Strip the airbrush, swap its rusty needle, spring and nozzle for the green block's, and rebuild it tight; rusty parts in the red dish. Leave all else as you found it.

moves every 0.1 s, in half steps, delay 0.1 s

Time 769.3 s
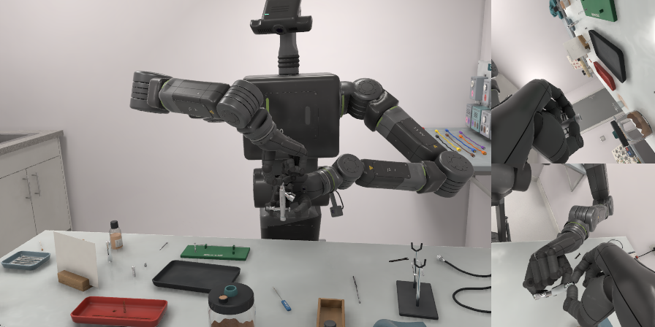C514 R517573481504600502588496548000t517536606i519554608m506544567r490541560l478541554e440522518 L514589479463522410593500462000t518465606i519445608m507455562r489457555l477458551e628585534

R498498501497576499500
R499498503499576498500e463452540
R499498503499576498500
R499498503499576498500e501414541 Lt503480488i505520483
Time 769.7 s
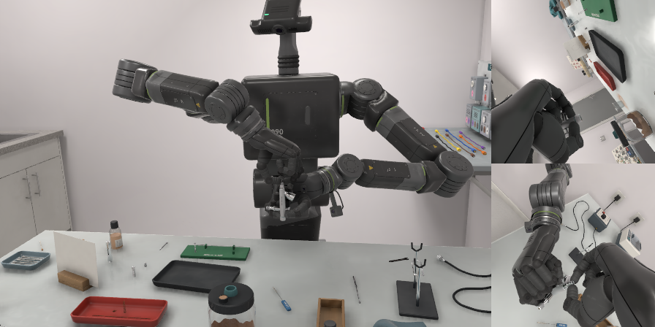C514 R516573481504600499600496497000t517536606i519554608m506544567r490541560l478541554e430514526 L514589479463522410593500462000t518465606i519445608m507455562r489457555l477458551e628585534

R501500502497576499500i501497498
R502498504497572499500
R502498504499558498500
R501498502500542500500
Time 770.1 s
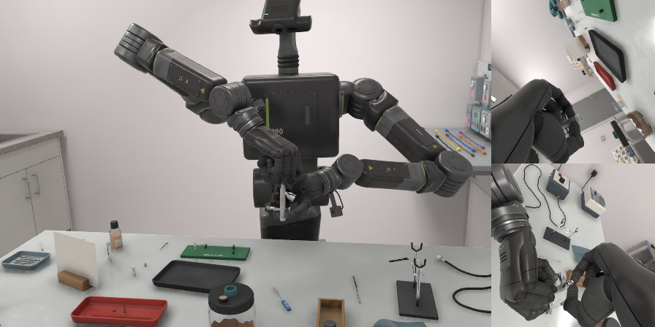C514 R516573481504600496585495447000t517536606i519553608m506544567r490541560l478541554e435493535 L514589479463522410593500462000t518465606i519445608m507455562r489457555l477458551e628585534

R498498501500532500500e572440525
R498498501500530500500e544466516
R499498503500530500500e528482509
R499498503500536500500e519490503
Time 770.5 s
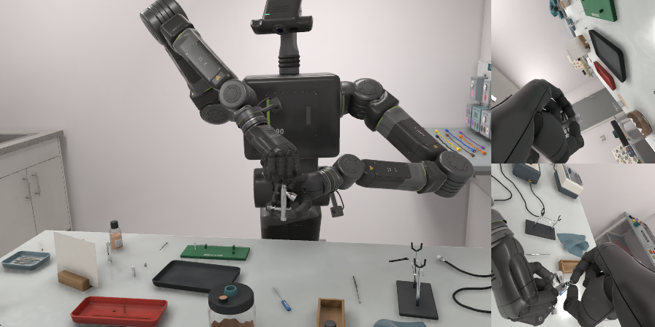C514 R516573481503600495568495427000t517536606i519553608m506544567r490541560l478541554e449479540 L515589479463521410593500462000t518465606i519445608m507455562r489457555l477458551e628585534

R499498503500546500500e499506494
R501498502497552499500e486520482
R501498502497550499500e483528477
R501498502499544498500e489528474
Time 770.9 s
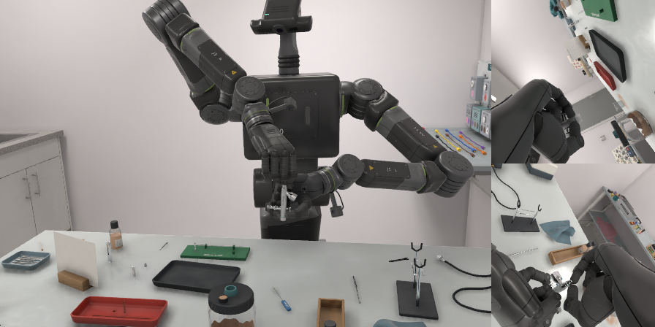C514 R515573481501600494543494410000t517536606i520552607m506544567r490541560l478541554e450480539 L515589479463521410593500462000t519465606i519445608m507455562r489457555l477458551e628585534

R499498503500528500500
R499498503500512500500e499508492
hold
Ri500499500
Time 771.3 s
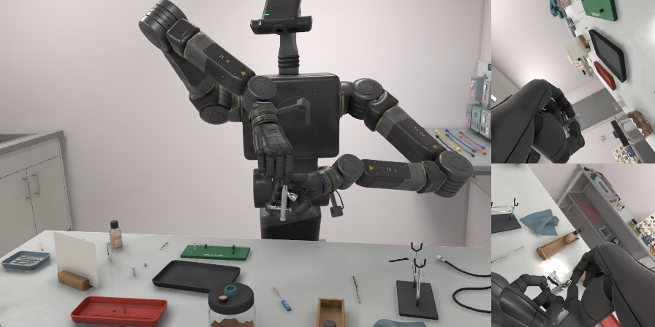C514 R515573481500600493523494403000t517537606i520552607m506544567r490541560l478541554e449483536 L514589479463521410593500462000t519465606i519445608m507455562r489457555l477458551e628585534

hold
Rt501501500
R501498502500498500500t500500499i500500499e489510496
R501498502500490500500t500499500i500501500e474520492
R501498502500476500500t500498500i500502500e458532490
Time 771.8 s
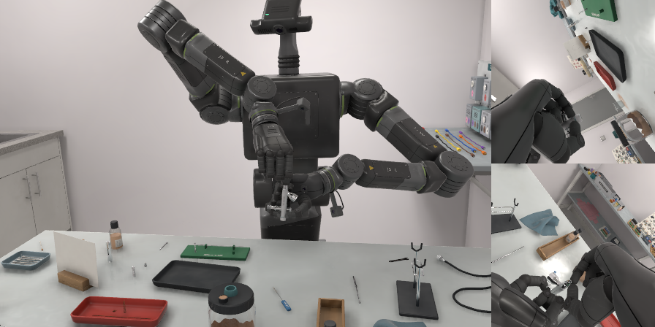C514 R515573481500600494524494403000t517537606i520552607m506544567r490541560l478541554e448484536 L515589479463521410593500462000t519465606i519445608m507455562r489457555l477458551e628585534

R498496501500460500500t500497500i500503500e442542493
R498500501501444502500t501496501i500503500
R498500501501436502500t500494501i499509500m500500502r500500502l500500502
R503498501500434500500t500496501m500499504e455542498
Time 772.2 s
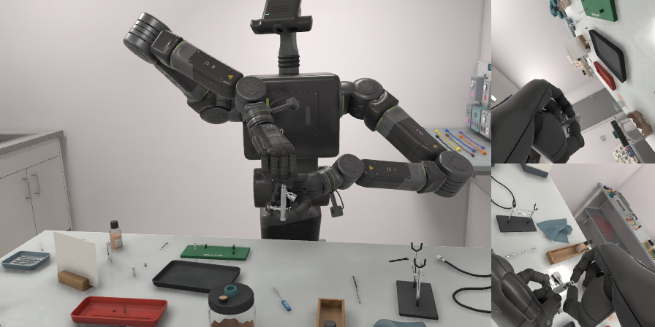C514 R515573481501600495549495413001t517534606i520555607m506544567r490541560l478541554e438492534 L514589479463522410593500462000t519465606i519445608m507455562r489457555l477458551e628585534

R503496501500438500500t500499500i499506501m500499505r500501503e445576485
R503496501500438500500m500500504r500500502l500500502e444600477
R500498500500436500500m500500503r500500502e457614471
R501500502500426500500i499500500r500500502e473622468
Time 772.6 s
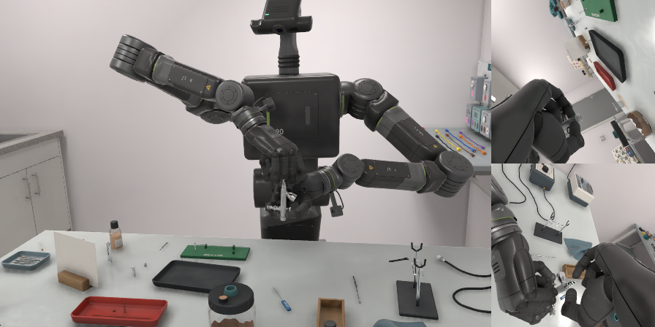C514 R516573481503600496582495443007t517531606i518563608m506543572r490542563l478541557e428505532 L514589479463522410593500462000t519465606i519445608m507455562r489457555l477458551e628585534

R501500502500416500500r500500502e498622461
R502498504500420500500l501499501
R504496505500430500500r500499501
R506496504498452501500
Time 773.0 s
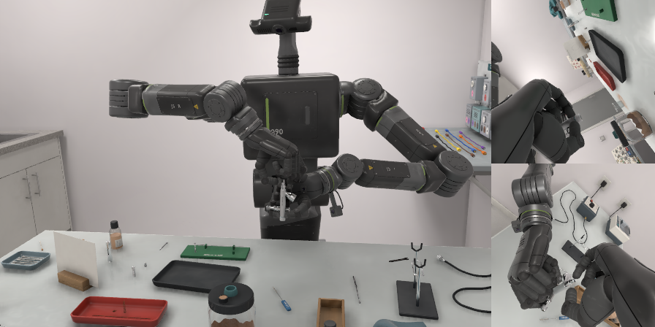C514 R516573480505600499600495493007t517531606i518563608m507543574r490541565l478540558e427528525 L514589479463522410593500462000t519465606i519445608m507455562r489457555l477458551e628585534

R503498503500476500500l500499501
hold
hold
hold
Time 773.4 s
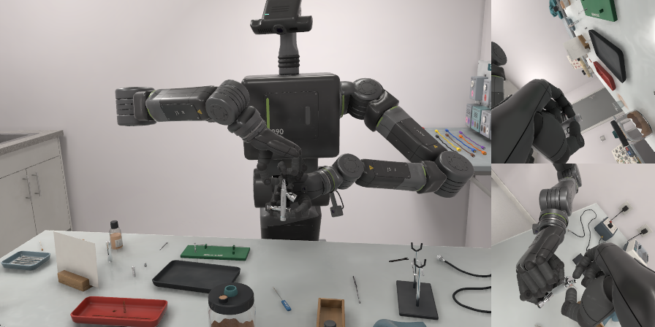C514 R517573481505600500599495515007t517531606i518563608m507543574r490540566l478539559e430531522 L514589479463522410593500462000t519465606i519445608m507455562r489457555l477458551e628585534

R502500504497502503500
R504500505495502504500
R505498507495500504500 Lt501480488
hold
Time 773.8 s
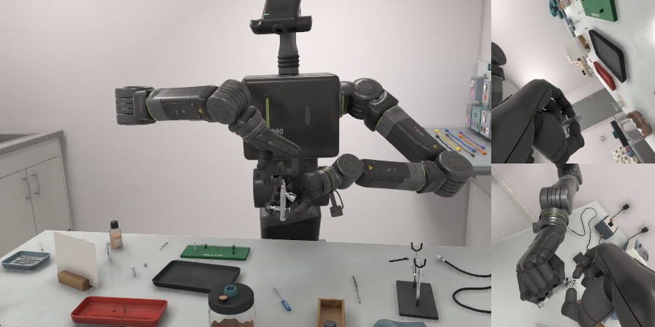C514 R517573481503600499599497514007t517531606i518563608m507543574r490540566l478539559e431530522 L514589479463522410593500462000t519465606i519445608m507455562r489457555l477458551e628585534

hold
hold
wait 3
R502496504
hold
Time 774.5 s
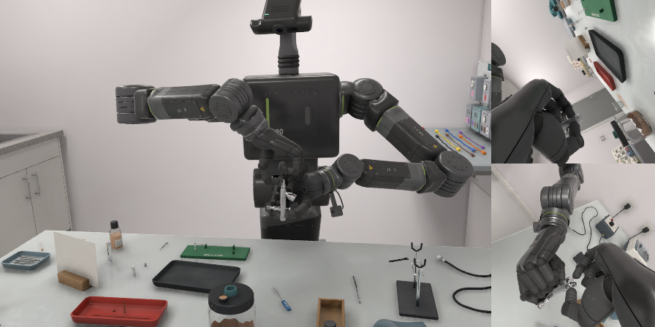C514 R517573481502600498599498514007t517531606i518563608m507543574r490540566l478539559e431529522 L514589479463522410593500462000t518465606i519445608m507455562r489457555l477458551e628585534

hold
R501498502
hold
R500500500502502499500t500505500i500495500
R498500501503502497500
R498498501i501495500
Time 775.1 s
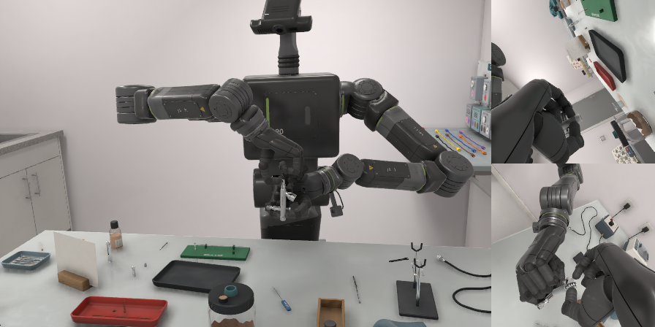C514 R517573481503600499599497514004t517533606i518561608m507543574r490540566l478539559e431530522 L514589479463522410593500462000t518465606i519445608m507455562r489457555l477458551e628585534

R498498501i501495500
Rt500501500i501495500
R501498502500502500500t500501500i500495500
R501498502500504500500t500499499i500499499
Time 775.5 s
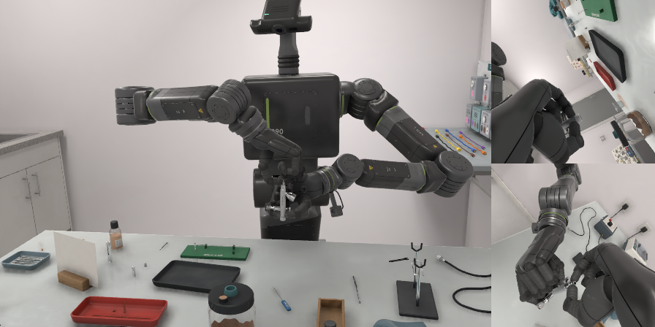C514 R517573481504600499599496513000t517536607i519555609m507543574r490540566l478539559e430530522 L514589479463522410593500462000t518465606i519445608m507455562r489457555l477458551e628585534

R499498503500508500500t501502498i501497497m500500498r500500498l501501499
R499500503500516500500t501505497i501495496m500500497r500500497l501501497
R499498503500528500500t501506497m500500497
R499498503499538498500t501507497i501494497m500500497r500500497l501500497
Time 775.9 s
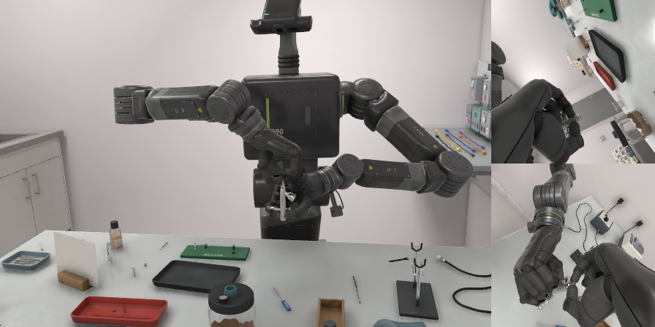C514 R517573481504600499600496505000t517536606i519554607m507543572r490540564l479540558e429530522 L514589479463522410593500462000t518465606i519445608m507455562r489457555l477458551e628585534

R499498503497544499500m500500497r500500497
R500498504497548499500m500500497l500500498e483464521
R501498502498548501500m500500497r500500497l500500498
R501498502499550498500
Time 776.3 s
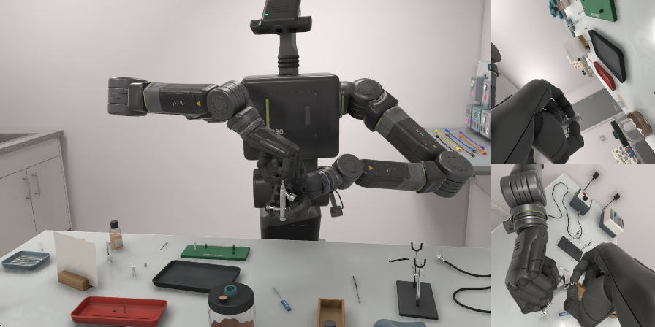C514 R516573481504600497596496473000t517536606i519554608m507543568r490540561l479540555e425525526 L514589479463522410593500462000t518465606i519445608m507455562r489457555l477458551e628585534

R501498502499550498500m500500497r500501497l500501498
R499498503499546498500
R499498503500538500500
R501498502500526500500m500501498r500501498l500501498
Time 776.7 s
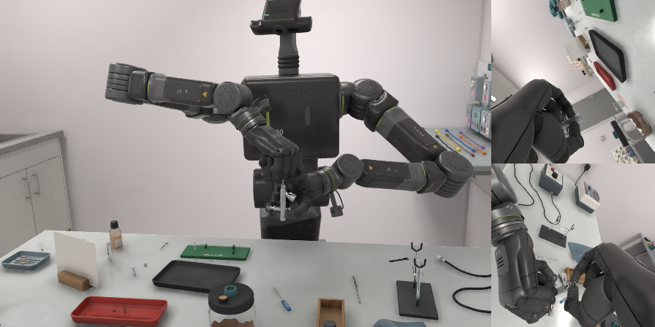C514 R516573481503600495582495443000t516536606i519554607m507544565r490541558l478541553e424518529 L514589479463522410593500462000t518465606i519445608m507455562r489457555l477458551e628585534

R501498502500514500500
hold
Rm500501499r499502499
hold
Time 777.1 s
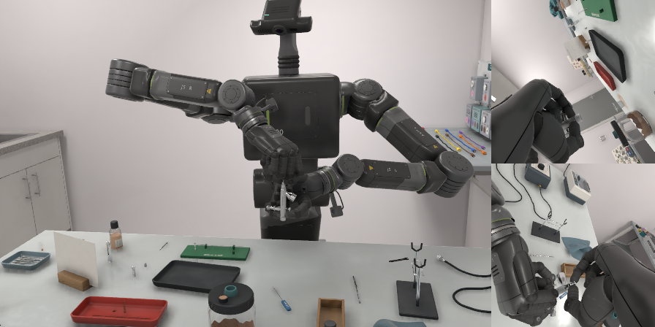C514 R516573481502600495576495436000t516536606i519554607m507545563r490543556l478541551e425515530 L514589479463522410593500462000t518465606i519445608m507455562r489457555l477458551e628585534

Rt502505497i500496498r500501500
Rt501502499i500498499r500499500
Rt500499500i500501500m500499501
Rt500498500i500502500r500499500
Rt500498500i500503500
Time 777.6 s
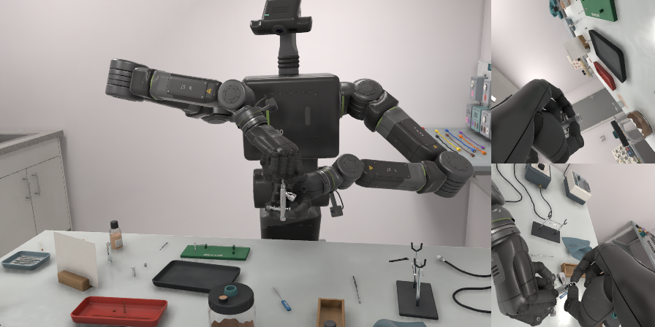C514 R516573481502600495576495436000t516535606i519554607m507545563r490542556l478541551e425515530 L514589479463522410593500462000t518465606i519445608m507455562r489457555l477458551e628585534

Rt500497500i500503500
Rt500494501i499507500m500500502r500499502l500499501
Rt501496500i499507500m500499506r500499504l500499503
Rt501498500m500499507r500499507l501498504
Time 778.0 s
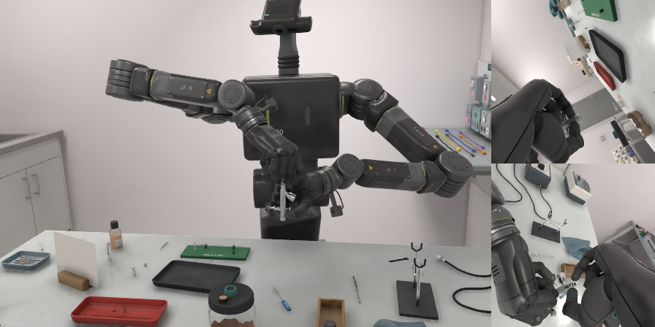C514 R516573481502600495576495436007t516531606i519560607m507544565r490541557l478541551e425515530 L514589479463522410593500462000t518465606i519445608m507455562r489457555l477458551e628585534

Rt501500500m500500506l501499505
Rm500500505r500500504l501499503
Rr500500502
Rr500500502l500500502
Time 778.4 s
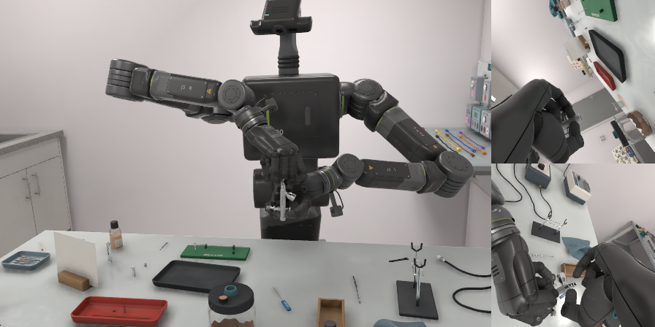C514 R516573481502600495576495436009t517530606i518564607m507543573r490541563l479539556e425515530 L514589479463522410593500462000t518465606i519445608m507455562r489457555l477458551e628585534

Rr500500502
hold
Rl500500502
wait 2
R502492504t501501500
R498484505t501503499i500497499m500500499r500500499l501500499
R489478509500496500500t500501500i500499500m500500501r500500501l501500500
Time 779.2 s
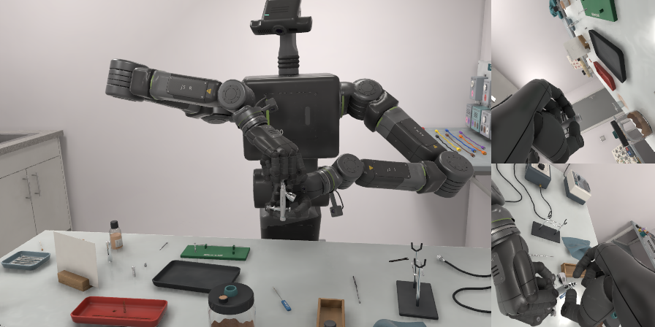C514 R516573481502600495576495435008t517530606i518564607m507543574r490541566l478539560e425515530 L514589479463522410593500462000t518465606i519445608m507455562r489457555l477458551e628585534

R474476516500494500500t500503499i500497499m499500500r500500499l501500499e475496522
R453484527500492500500t500501501i500500501m499500501r500500501l500500501e457504536
R436494537500490500500t500501500i500499500r500499500l499500500e440512553 L499498503499500498500
R423504543500486500500i500500501r500500501l500500501 L499498503490500493500
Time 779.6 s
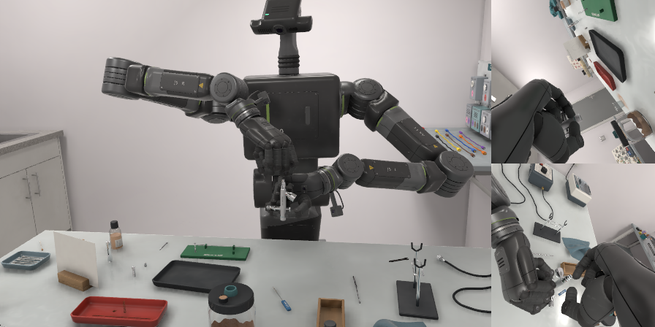C514 R511569484503600495579495438005t518533606i518562607m506543574r490540565l479539559e420515534 L514589479463522410593500462000t518465606i519445608m507455562r489457555l477458551e628585534

R419510545500484500500 L499496503477500488500
R419518545502484499500 L500496504458500479500
R420524546502486499500 L501498506441500469500
R420530546502486499500 L502498505426498461500
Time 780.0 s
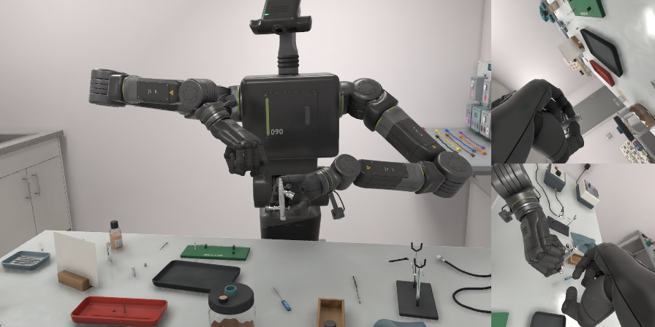C514 R495571492504600495584494447004t518533606i518562608m506543574r490540566l479539560e406522548 L514589479465510407592486463000t518465606i519445608m507455562r489457555l477458551e628586534

R420534546502486499500 L503496503420498457500
R421540544500484500500 L504496500420498457500
R421546544501484502500 L504496500418498458500
R421554544501484502500 L504496500417500456500
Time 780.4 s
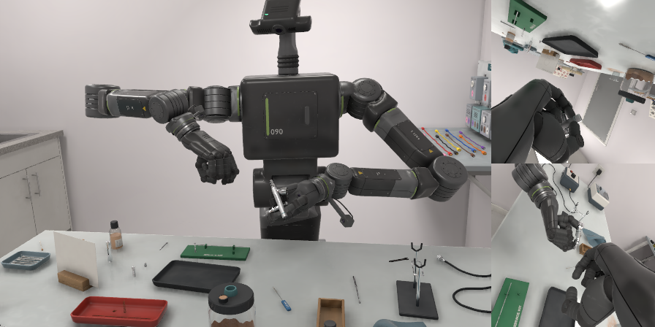C514 R478578501505600496589493456005t518533606i518562608m506543574r490540566l479539560e396532565 L514587480463470412582444484000t518465606i519445608m507455562r489457555l477458551e626589536

R423558543503486501500 L504496500420500457500
R421566544503486501500 L505494498418498458500
R421572544500484500500 L505496498418498458500
R418582543500484500500 L507494497417498456500
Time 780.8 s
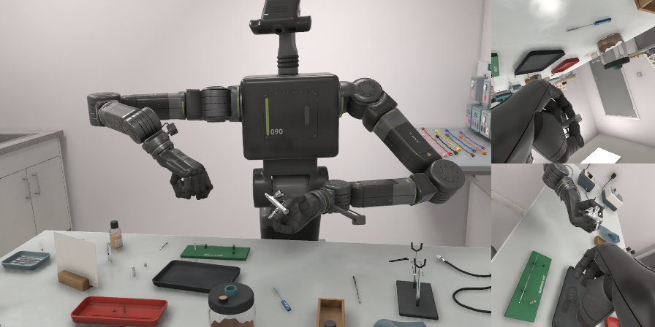C514 R461591511505600497594494465005t518533606i518562608m506543574r490540566l479539560e392538581 L514585481448439440560424525000t518465606i519445608m507455562r489457555l477458551e626592539

R422586541500486500500 L507492497417500456500
R427588539501486502500 L507492495419500455500e507492497
R435586535501486502500 L507492495417498456500e510478483
R452574525501490502500 L507490495417498456500e511464471
